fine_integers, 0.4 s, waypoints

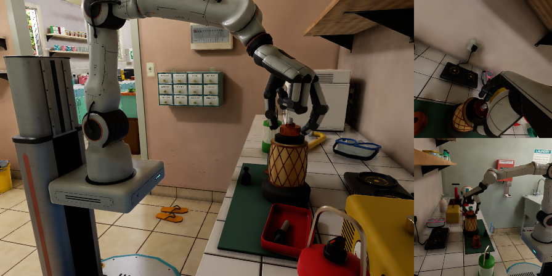R 645 -81 202, 0 -1 -100, 93 -36 0, 59, tips 21 26 177, 34 107 178, 9 107 178, -14 57 94, -31 56 85. Base. Camera 599 -743 342, -24 93 -27, 97 24 -1
64486,-8127,20180,25826,17732,-107,5920,2095,2614,17659,3401,10651,17812,911,10679,17756,-1393,5707,9377,-3057,5552,8472,0,0,0

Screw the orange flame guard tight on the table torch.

64472,-8254,20179,21776,22567,70,5929,2104,2606,17660,3399,10655,17809,910,10683,17752,-1396,5711,9362,-3030,5590,8435,-22,1,-1
